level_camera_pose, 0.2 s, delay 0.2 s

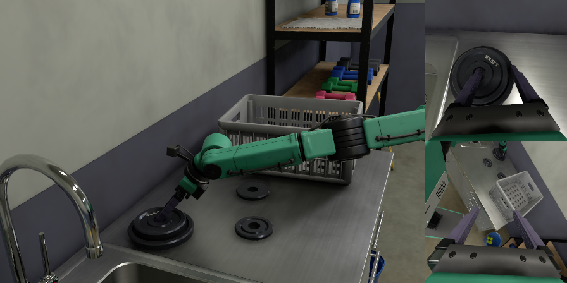R 656 247 1216, -75 66 -9, -43 -37 82, 80. L -149 591 1005, -61 78 16, 26 0 97, 66. Camera 625, -2 37 93, 100 5 0
R664562554425566491457463582080 L463648501439578516526500597066

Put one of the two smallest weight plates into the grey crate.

R664562554425566490457463582080 L464640501440578517526500597063
